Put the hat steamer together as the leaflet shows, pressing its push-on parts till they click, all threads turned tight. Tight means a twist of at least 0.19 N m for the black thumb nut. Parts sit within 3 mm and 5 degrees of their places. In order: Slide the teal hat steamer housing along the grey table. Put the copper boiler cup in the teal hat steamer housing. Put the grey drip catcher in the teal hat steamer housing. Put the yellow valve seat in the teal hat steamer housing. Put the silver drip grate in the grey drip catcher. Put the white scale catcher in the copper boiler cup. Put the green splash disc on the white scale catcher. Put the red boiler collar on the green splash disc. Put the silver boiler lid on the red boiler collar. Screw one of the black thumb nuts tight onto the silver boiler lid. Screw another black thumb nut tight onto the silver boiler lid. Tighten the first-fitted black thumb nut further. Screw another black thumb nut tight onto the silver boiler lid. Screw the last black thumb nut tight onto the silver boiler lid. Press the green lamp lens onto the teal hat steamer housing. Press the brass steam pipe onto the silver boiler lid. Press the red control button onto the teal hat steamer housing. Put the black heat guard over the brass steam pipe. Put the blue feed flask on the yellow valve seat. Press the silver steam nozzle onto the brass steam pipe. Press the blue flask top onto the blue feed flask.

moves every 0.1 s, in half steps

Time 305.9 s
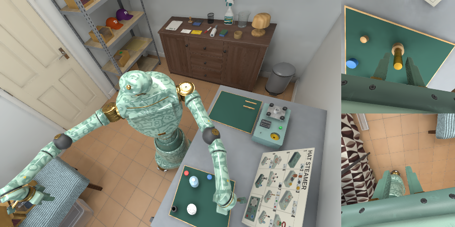C555 R287714276500600500409500542032e308678342 L518750267499600499473499404033e514698340

L500500500
hold
hold
hold
hold
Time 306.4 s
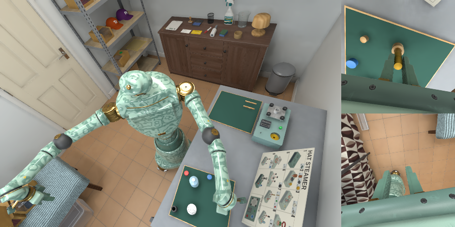C555 R287714276500600500409500542032e308678342 L518750267499600499473499404017e514697339

L499480502
L499460502
L503448503
L507450509
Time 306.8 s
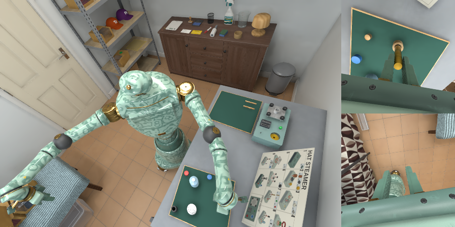C555 R287714276500600500409500542032e308678342 L518742267499600499473499404017e515695339

L517464522
L531480536
L547498555e584520548
L559508568
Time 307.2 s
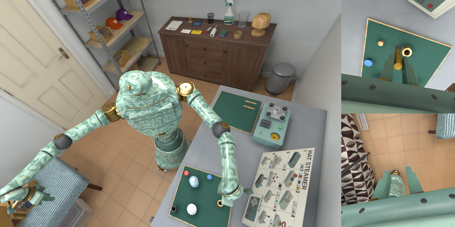C555 R287714276500600500409500542032e308678342 L526739276500600498473498404017e528697346

L565514575
L564514577
L563514574
L560514571
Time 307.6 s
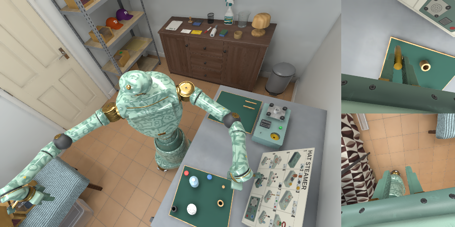C555 R287714276500600500409500542032e308678342 L540742292500600498473498404017e545701361

L548512558
L535508542
L518502520
L504500506
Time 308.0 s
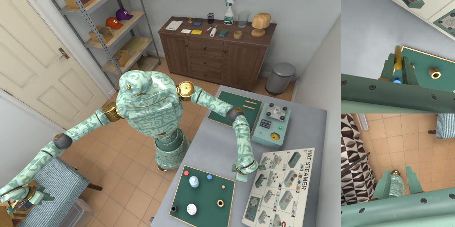C555 R287713276500600500409500542032e308678342 L546743299499600499473499404017e552702370

hold
hold
hold
R499486502e501484503 L499486502e499486502
R499470502e503464503 L499468502e499466504
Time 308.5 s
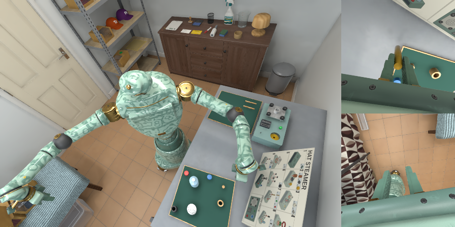C555 R287713276500600500409500542032e308677342 L546742299500600499473499404017e552701371

R500456504e506452502 L501454503e497454503
R500454504e508452501 L501456503e495456502
R500464500e509456499 L500464500e493462502
R501480498e506464500 L498482499e491472501
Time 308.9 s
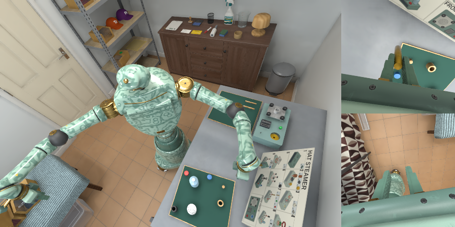C555 R287704276500600500409500542032e309667343 L546733299499600499473499404017e551692371

R499496497
L500500500
R500500500
hold
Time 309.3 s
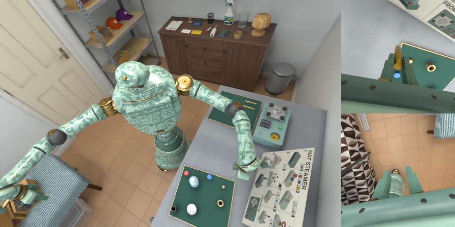C555 R287703276500600500409500542032e310665342 L546733299500600499473499404017e550690371

hold
L518494524500494500500
L539490548500490500500
L557486568499486502500
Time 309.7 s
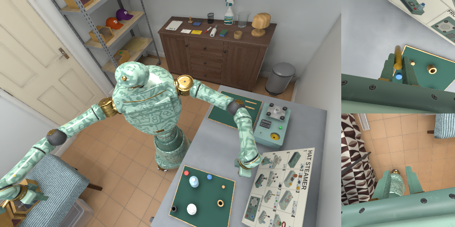C555 R287703275500600500409500542032e310664342 L550732304500600499476499403017e553690376

L566484578499482502500
L566482578502480501500
L566482578502480501500
L566484578500478500500
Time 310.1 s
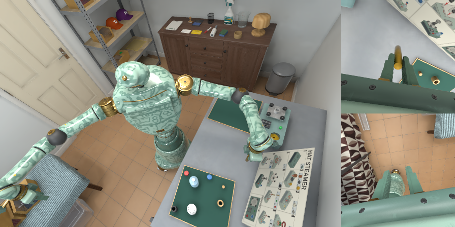C555 R287703276500600500409500542032e310664342 L565728321499600499491498400017e561686393

L567484580500478500500
L569484581502478501500
L568484578502478501500
L566484578501480498500
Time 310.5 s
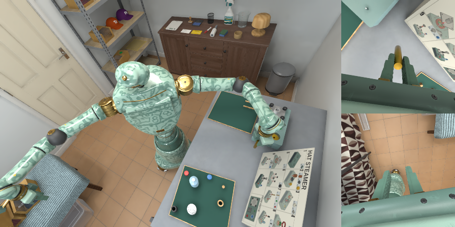C555 R287703276500600500409500542032e310664342 L580725338499600499508499400017e565681409

L566484578501484498500
L566484578500486500500
L568484578500484500500
L568484578503484499500
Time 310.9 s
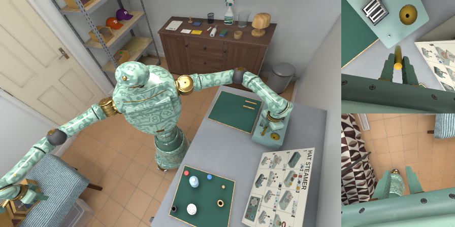C555 R287703276500600500409500542032e310664342 L594722356500600498520498402017e565676422

L568482578502484501500
L566482578500484500500
L567484580501482498500
L567484580501482498500
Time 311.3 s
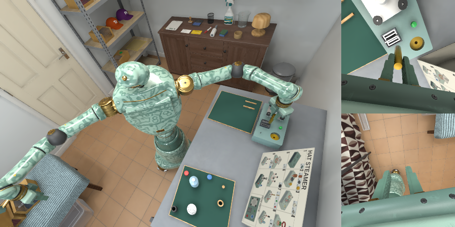C555 R287703276500600500409500542032e310664342 L609718373500600499532499405017e564673429

L566484578501482498500
L565484575501482498500
L564486572501482498500
L550498558501486498500
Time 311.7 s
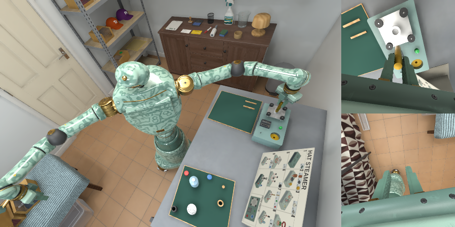C555 R287703276500600500409500542032e310664342 L623715390500600499545499411017e564672430

L532514538501492498500
L516530519503496499500
L506538507
L502526501500500500500
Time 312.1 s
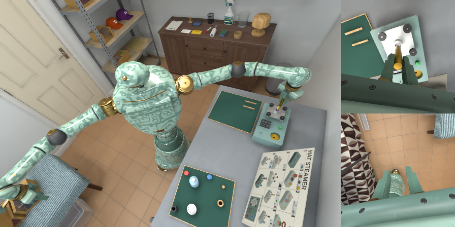C555 R287703276500600500409500542032e310664342 L628721395500600500549500413017e564673429

hold
hold
hold
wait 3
L498500499
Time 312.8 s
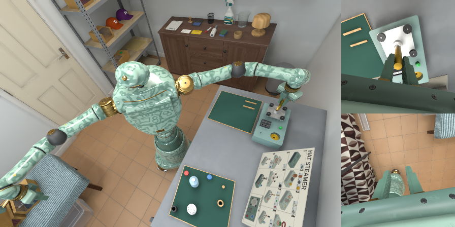C555 R287703276500600500409500542032e310664342 L628722395500600499549499413017e564673429

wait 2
L500498500
hold
L500500500
L501504503
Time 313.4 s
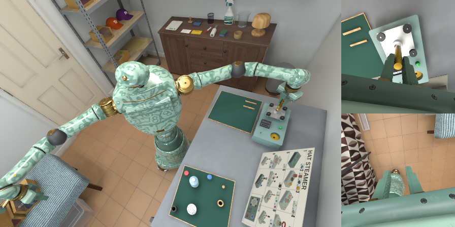C555 R287703276500600500409500542032e310664342 L628722395500600499548499413017e564673429

L500506504
L499506502
L499506502
L500508500
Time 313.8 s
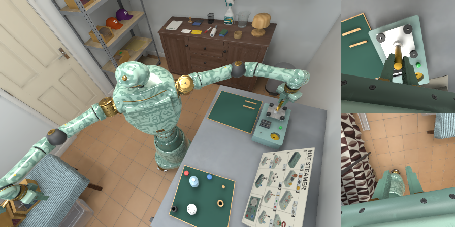C555 R287703276500600500409500542032e310664342 L628724395500600499548499413017e564673429

L500506500
hold
hold
hold
L499512502
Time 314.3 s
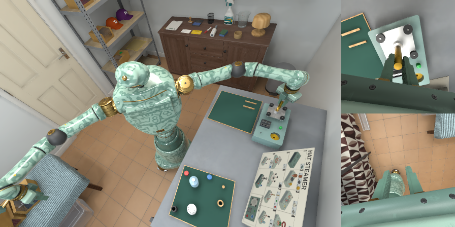C555 R287703276500600500409500542032e310664342 L628725395500600499548499413017e564673429

L499526502
L499528502
L500524500
L500528500
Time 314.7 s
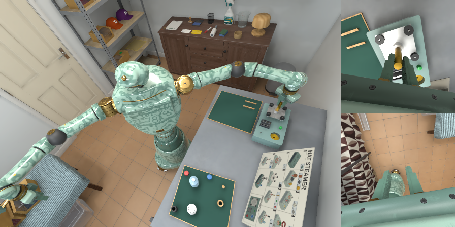C555 R286703276500600500409500542032e310664342 L628728395501600499549498413017e564673429

L500532500
hold
hold
L501518498
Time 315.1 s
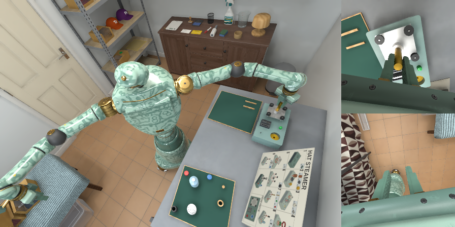C555 R286704276500600500409500542032e310664342 L628728395501600499549498413017e564673429

L500508500
L500500500
L500492500
hold
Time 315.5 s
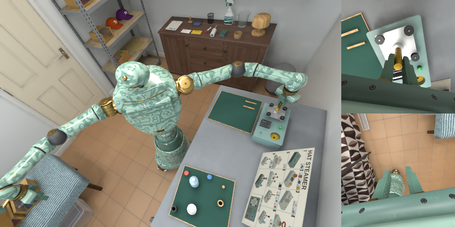C555 R287703276500600500409500542032e310665342 L628728395501600499548499413017e564673429

hold
hold
L500492500500500500510
L500492500500500500508
hold
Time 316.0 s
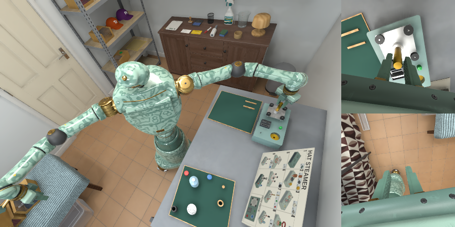C555 R287703276500600500409500542032e310664342 L628727395501600499548499412025e564673429

hold
L499488502
L499466502
L498452499
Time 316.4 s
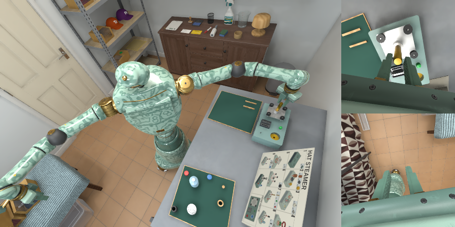C555 R287703276500600500409500542032e310664342 L628723395501600499548499412025e564673429

L496448494
L487458484500496500503
L473476470500488500500
L456494453499482502500
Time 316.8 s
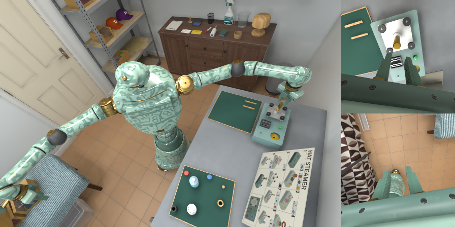C555 R287703276500600500409500542032e310664342 L624715390501600499554499416028e564672429

L442510434499476502500
L435518425500472500505
L431520424500472500500
L429518423499474502503
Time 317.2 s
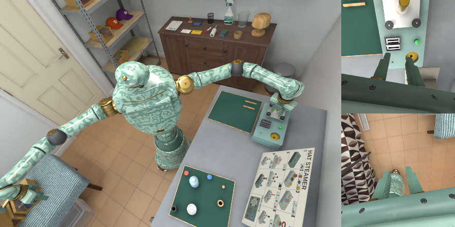C555 R287703276500600500409500542032e310664342 L610719374501600500569499428036e564671430

L430518421499472502500
L432520422499472502503
L430520421499472502500
L429520425499472502503
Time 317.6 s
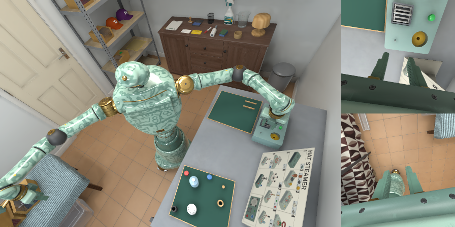C555 R287703276500600500409500542032e310664342 L594723356500600500583499444042e565676423

L428518427499472502500
L426518430498472499503e503520454
L423518433500472500500e499516452
L419518438499472502504
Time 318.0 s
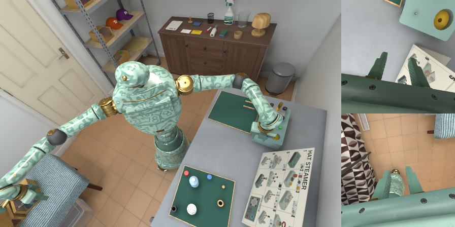C555 R287703276500600500409500542032e310664342 L578727341500600500593500463049e565680413

L416520441499470502500
L412520444500470500500
L411518448500472500500
L409518453500472500500
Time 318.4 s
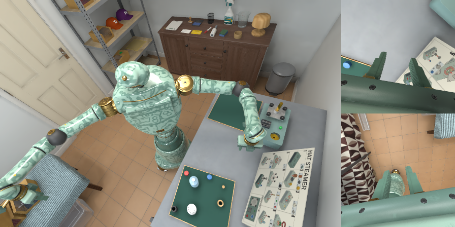C555 R287703276500600500409500542032e310664342 L559732329500600500599499484049e564685402

L407520459499470502500
L405520463499470502500
L404518466500472500500
L402518470500472500500
